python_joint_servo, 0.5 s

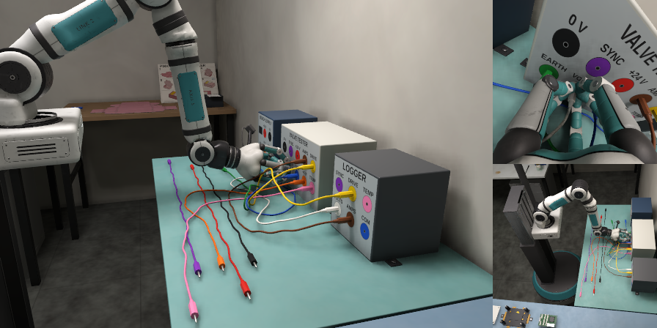R joints 4 51 121 2 -65 108, 690 -54 56, 95 -10 -29, -19 -93 -31, 4, tips 0 -9 142, 8 -2 141, 5 7 141, -4 12 143, -11 -7 142. Torso joints 666. Base. Camera 218 -1003 393, 33 90 -29, 94 -35 -1
arm.servo_j([0.076, 0.897, 2.108, 0.029, -1.141, 1.892])
arm.gripper.move(0.004)
arm.move_thumb(0.000, -0.009, 0.142)
arm.move_index(0.008, -0.002, 0.141)
arm.move_middle(0.005, 0.007, 0.141)
arm.move_ring(-0.004, 0.012, 0.143)
arm.move_little(-0.011, -0.007, 0.142)
torso.move(0.666)
base.move(0.000, 0.000, 0.000)

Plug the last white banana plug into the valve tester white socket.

arm.servo_j([0.076, 0.889, 2.127, 0.026, -1.156, 1.901])
arm.gripper.move(0.024)
arm.move_thumb(0.000, 0.013, 0.124)
arm.move_index(-0.022, 0.007, 0.112)
arm.move_middle(-0.014, -0.019, 0.113)
arm.move_ring(0.014, -0.020, 0.110)
arm.move_little(0.021, 0.009, 0.111)
base.move(0.001, 0.000, 0.000)
